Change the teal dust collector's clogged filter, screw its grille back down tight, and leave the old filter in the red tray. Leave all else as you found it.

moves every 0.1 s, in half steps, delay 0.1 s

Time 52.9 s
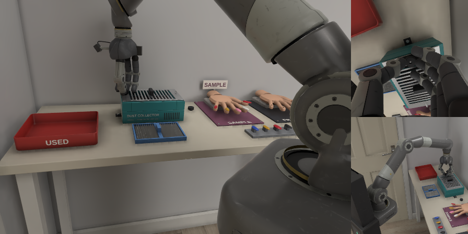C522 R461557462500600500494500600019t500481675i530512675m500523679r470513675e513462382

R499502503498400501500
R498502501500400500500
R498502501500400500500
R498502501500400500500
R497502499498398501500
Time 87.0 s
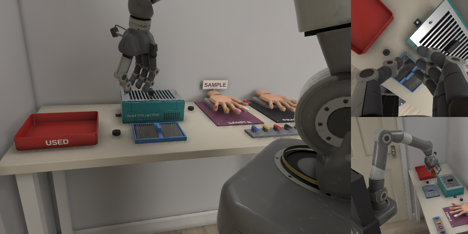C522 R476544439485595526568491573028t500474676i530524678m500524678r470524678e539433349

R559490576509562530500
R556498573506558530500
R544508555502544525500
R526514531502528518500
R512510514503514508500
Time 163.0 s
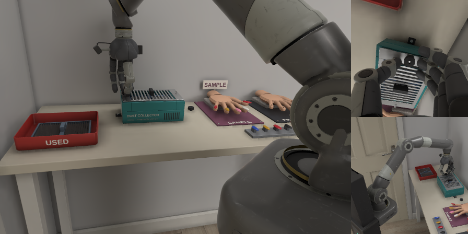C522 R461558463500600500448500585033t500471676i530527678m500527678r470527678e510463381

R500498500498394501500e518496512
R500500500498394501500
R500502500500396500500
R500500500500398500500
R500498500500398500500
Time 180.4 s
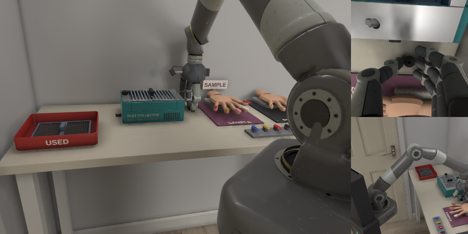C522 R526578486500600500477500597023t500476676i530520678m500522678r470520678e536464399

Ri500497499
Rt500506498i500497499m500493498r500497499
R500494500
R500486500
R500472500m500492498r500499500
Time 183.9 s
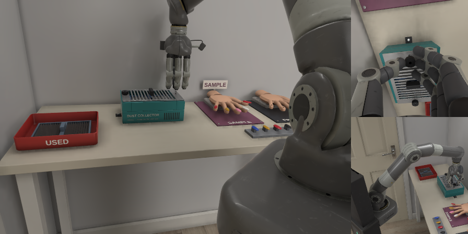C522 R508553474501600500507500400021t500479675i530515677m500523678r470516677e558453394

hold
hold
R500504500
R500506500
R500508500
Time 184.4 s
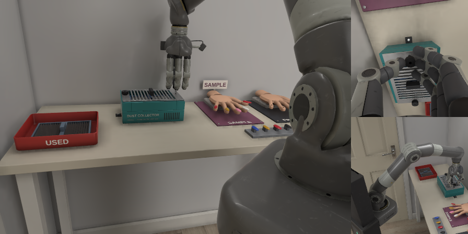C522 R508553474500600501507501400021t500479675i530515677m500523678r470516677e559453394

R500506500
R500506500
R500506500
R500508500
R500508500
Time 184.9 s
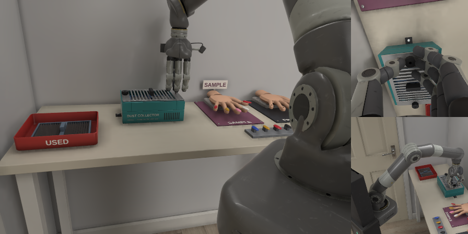C522 R508555474500600501507501400021t500479675i530515677m500523678r470516677e559454395

R502510499
R502508499
R500504500
hold
hold
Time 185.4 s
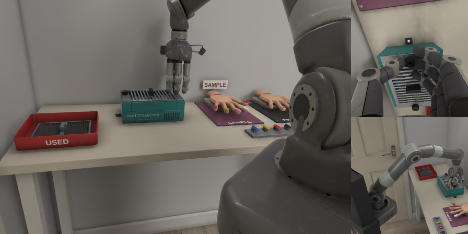C522 R508557474500600501507501400021t500478675i530515677m500522678r470516677e559454395

hold
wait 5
R501500497499508498500t500507498i500499500m500492498r500499500
R502500496497518499500t500509498i500498500m500491498r500498500
R502500496498532501500t500509497
R501500497500550500500t500510497
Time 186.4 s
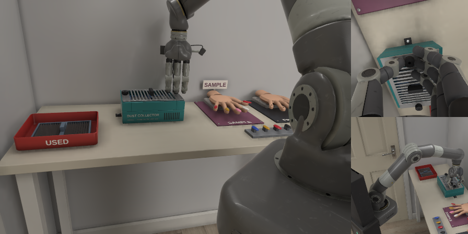C522 R508557474500600500497500400020t500478676i530514677m500521678r470515677e558454395

R501500497500574500500
R501500497500594500500
R501500497500602500500
R501500497499602498500t500510497i500499500m500490497r500499500
R501500497500602500500
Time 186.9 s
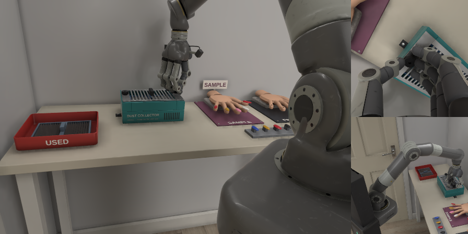C522 R508557474500600500427500432020t500478676i530513677m500521678r470514676e554453393

R501500497500602500500t500510497r500498500
R499500496500602500500
R499502498500604500500
R499500498500602500500
R499500498500602500500t500510497i500499500m500488497
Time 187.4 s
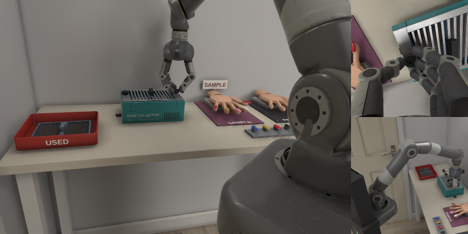C522 R509557474500600500405500532020t500479676i530513677m500522678r470512676e547451390

R499500498500602500500
R499500498500604500500
R499502498500606500500i500499500m500487496r500499500
R500502500500606500500
R500500500500606500500
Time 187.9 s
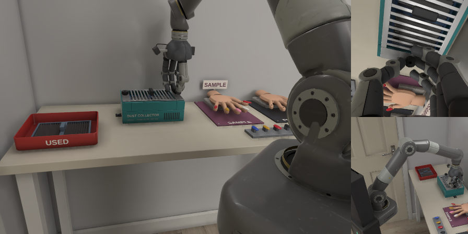C522 R508557473500600500477499597020t500480676i530511676m500522679r470512676e540451387

R500500500500606500500
R500502500500606500500
R501502502500606500500
R501500502499606498500e479506495
R503500501499606498500
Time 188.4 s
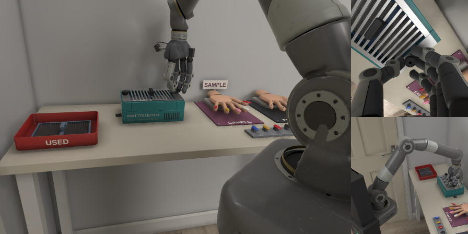C522 R508557473500600501563500577020t500479676i530511676m500522679r470511676e534451385

R503502501500606500500
R503502501500606500500
R503502501500606500500
R502502499499606498500
R503500498499606498500
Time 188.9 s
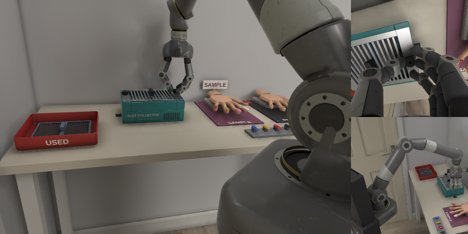C522 R508557474500600500597500476020t500479676i530511676m500522679r470511676e525454382

R503502498502606499500
R503502498502606499500
R503502498499606498500t500512496i500499500
R502502499497606499500
R501502497500606500500
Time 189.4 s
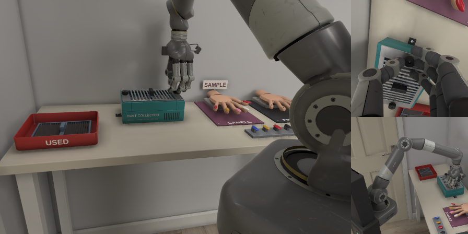C522 R508557474500600500540500408020t500478676i530511676m500521679r470511676e518457380

R501502497500590500500
R501500497499564498500
R501502497499548498500
R502502496498544501500
R502502496498544501500e452540494
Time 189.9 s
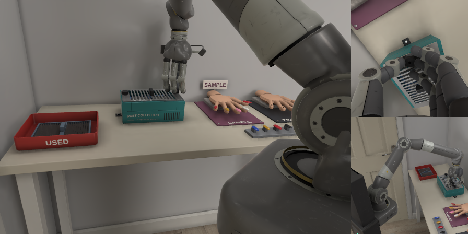C522 R508557474500600500471500404020t500478676i530510676m500521679r470511676e510462378

R501502497500530500500e443548490
hold
R501500497500502500500
hold
Rt500511496
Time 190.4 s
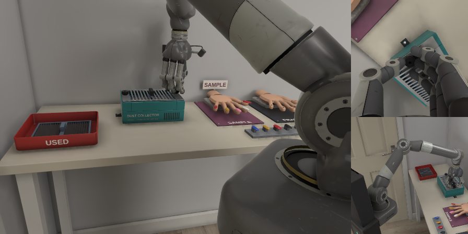C522 R509557474500600500454500411020t500479676i530510676m500521679r470511676e502469377

R501500497498496501500t500505498m500494498
R501500497498494501500t500499500m500501500e496506501
R501498497500482500500t500498500i500502500m500502500r500502500e496504501
R499498498500466500500t500497500i500504500m500503500r500504500
R499500498500440500500t500497500i500505500m500504500r500505500
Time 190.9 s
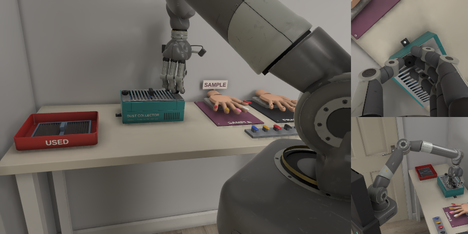C522 R508557474500600500463500407024t500476677i530511676m500523679r470512676e501469377

R499500498500412500500t500493500i500513501m500507500r500512501
R500500500500396500500t500493499i500512501m500503499r500511501
R503500501500392500500t500496499i500510501r500509501
R500500500500392500500t500500499i500505501r500505501
R499498498500394500500
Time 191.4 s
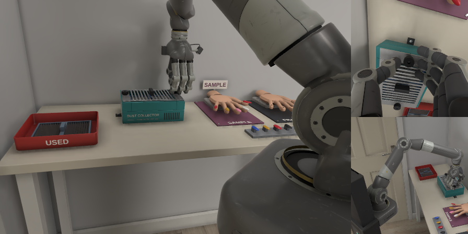C522 R509557473500600500549500413035t500469676i530525677m500528678r470525677e510462378

R500498500500394500500i500502500
R500500500500394500500i500501500
R500500500500394500500
R500500500500394500500
R500500500500394500500
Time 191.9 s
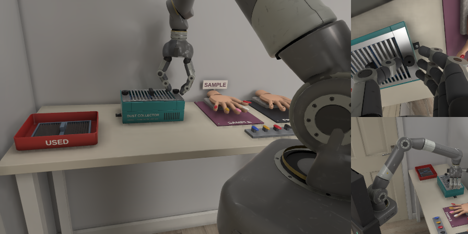C522 R508557473501600500600499497034t500470676i530527678m500527678r470526678e520456380

R500500500500394500500
R502500499498394501500
R502500499498392501500
R500500500501392502500
R499500498500394500500
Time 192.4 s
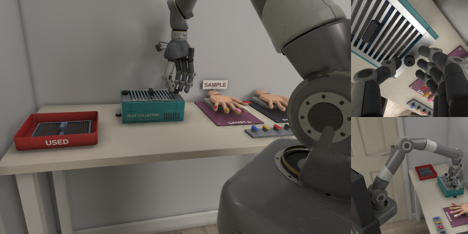C522 R508557473500600500553500585034t500471676i530527678m500527678r470526678e529453383

R500498500500394500500
R500500500498394501500
R502500499498394501500
R500500500500392500500
R500500500500394500500
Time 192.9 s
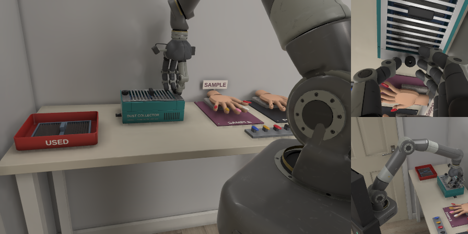C522 R508557473500600500454500589034t500471676i530527678m500527678r470526678e537451386

R500500500500398500500
R500500500500400500500
R500500500500398500500
R500500500500398500500
R500500500500398500500
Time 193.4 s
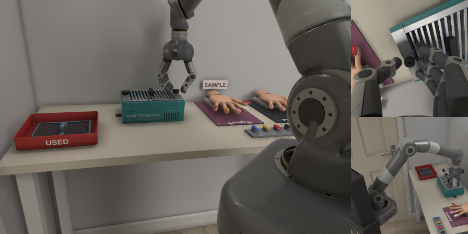C522 R508557473500600500400500500034t500471676i530527678m500527678r470526678e545451389

R500500500498398501500
R500500500500400500500
R500500500500400500500
R500500500500398500500
R501500502500402500500
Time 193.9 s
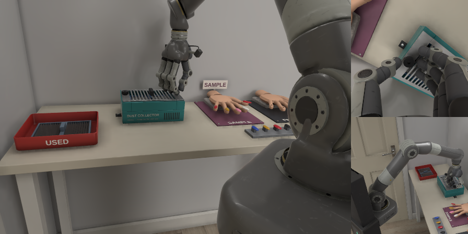C522 R508557473500600500437500422034t500471676i530527678m500527678r470526678e549452391

R500500500500416500500
R499500498500432500500
R499500498500438500500e521506510
R500500500500456500500
hold
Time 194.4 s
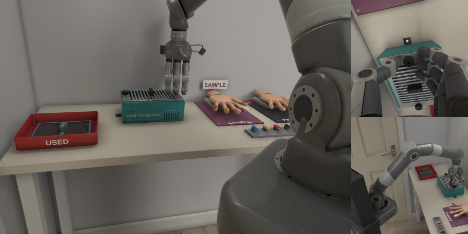C522 R508557473500600500504500400034t500471676i530527678m500527678r470526678e555453393

hold
hold
Rt500501500i500499500m500499500r500498500
R498500501498504501500t500510500i500496500m500490500r500495500
R498500501498506501500
R500500500500506500500t500505500i500496500m500495500r500495500
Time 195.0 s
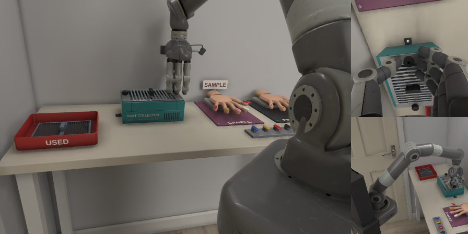C522 R508557473500600499506499400030t500472676i530526678m500526678r470525678e555453394

R500500500500506500500t500499500i500496500r500495500
R500500500500510500500i500496500
R500500500500528500500i500496500
R502500499500550500500t500506498i500500499m500497499r500499499e498496497
R500500500502574499500t500510497i500499499m500494498r500498499
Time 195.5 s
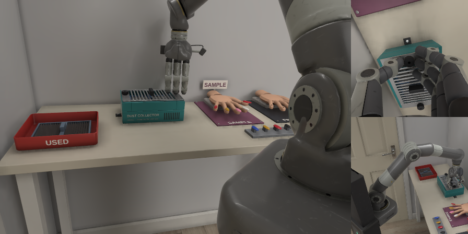C522 R508557474500600499493499400024t500475676i530520678m500522678r470518678e555453394

R500500500502592499500t500514496i500497499m500493498r500496499
R499500498500598500500t500511496i500497499m500492497
R499500498500600500500m500491497r500497499
R499500498500602500500t500510496i500498499m500490497
R499500498500600500500t500510497i500499500
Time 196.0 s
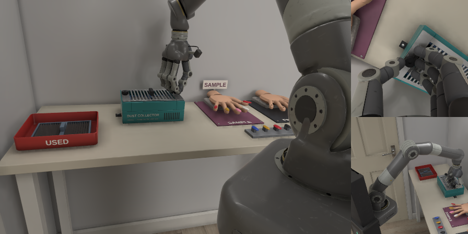C522 R509557474500600500420500440021t500479675i530517676m500522678r470515677e550452392

R499500498500600500500
R497500499500602500500m500489497
R497500499500602500500
R498500501500604500500
R498500501500606500500
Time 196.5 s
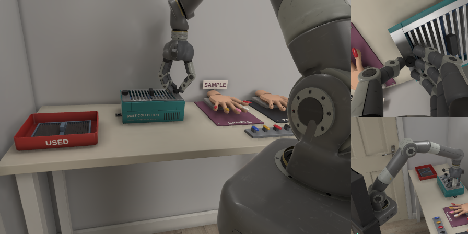C522 R509557473500600500406500533020t500479675i530516676m500522678r470514676e544451389

R500500500500606500500
R500500500500606500500
R500500500502606499500
R501500502502606499500
R501500502500606500500
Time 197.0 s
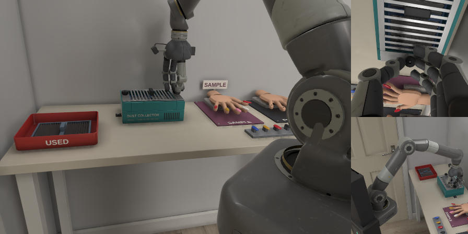C522 R508557473500600501489499599020t500479675i530516676m500522679r470514676e536451385

R501500502500606500500
R501500502500606500500
R503500501500606500500
R503500501500604500500
R503500501499604498500
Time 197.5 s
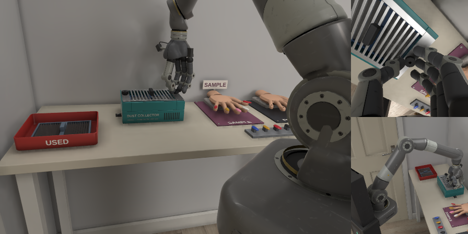C522 R508557474500600500579500561020t500479676i530516676m500522679r470514676e528453383

R503500501499606498500
R502500499500606500500
R502500499500606500500
R502500499499606498500
R502502499499606498500
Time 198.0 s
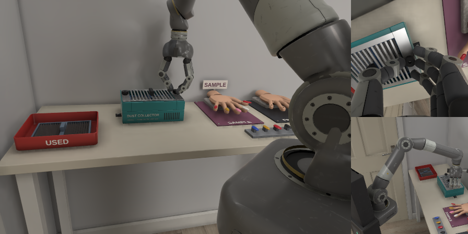C522 R508557474500600500593500464020t500479676i530516676m500522679r470514676e519457381

R502502496500606500500e473514492
R502500496500606500500
R501500497499606498500
R501502497499606498500
R501500497500594500500
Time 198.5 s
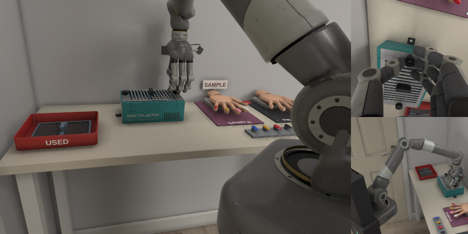C522 R508557474500600500528500404020t500479676i530516676m500522679r470514676e512461379

R501500497500574500500
R499502498498560501500
R499502498497554499500e469530497
R499500498499534498500
R499500498500510500500e486512497
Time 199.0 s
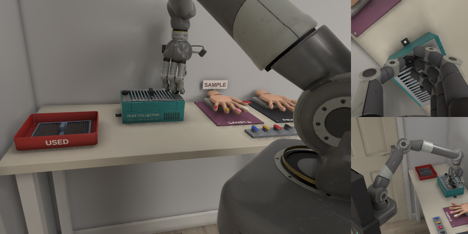C522 R509557474500600500458499409020t500479676i530516676m500522679r470514676e503467377

R499500498i500499500m500488496r500499500
hold
Rt500508498m500491498
R499500498500496500500t500503499m500497499
R499500498500490500500t500499500i500502500m500501500r500502500e496504498
